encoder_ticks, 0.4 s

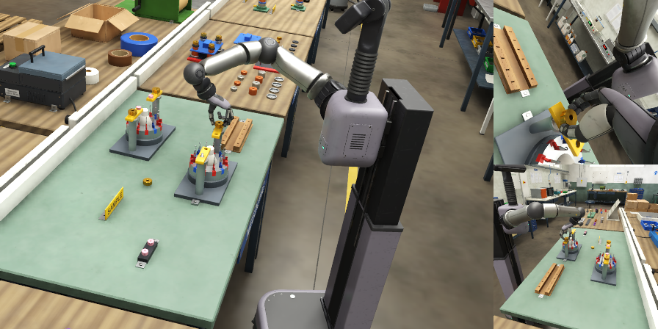R joints 117 37 57 82 -45 -110 -145, 441 -179 172, 0 0 -100, -100 -4 0, 26, tips 13 19 105, 20 58 106, 5 58 106, -8 34 55. Torso joints 775. Base. Camera 602 1470 1000, -14 -85 -51, -99 10 11
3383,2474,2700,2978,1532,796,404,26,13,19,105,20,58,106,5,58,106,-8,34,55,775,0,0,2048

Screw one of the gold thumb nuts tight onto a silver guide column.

3411,2550,2664,2989,1644,924,674,9,14,39,99,18,48,103,5,49,102,-8,34,53,775,0,0,2048
